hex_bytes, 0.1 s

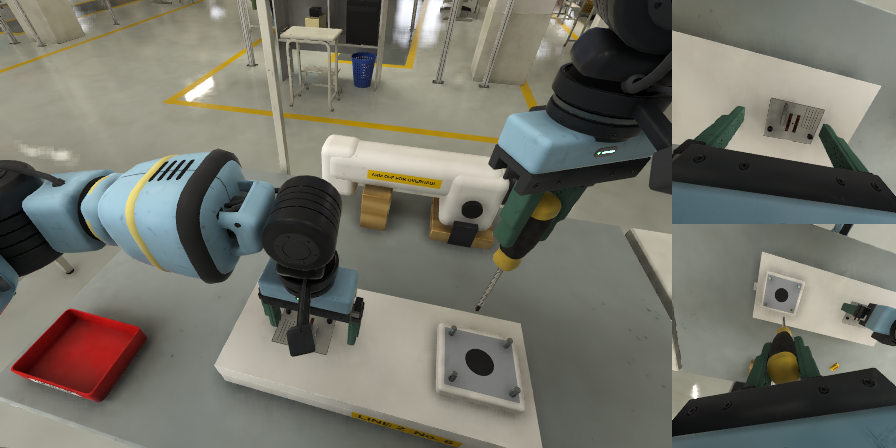R 193 231 226, 0 100 0, -97 0 -23, 29. L -33 423 220, -1 100 0, -97 -1 24, 104. Base. Head 6 45. Camera 526, 0 70 71, 100 0 0

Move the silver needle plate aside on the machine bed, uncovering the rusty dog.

800800800800800800FF37F48008338008008006A0800800800800800
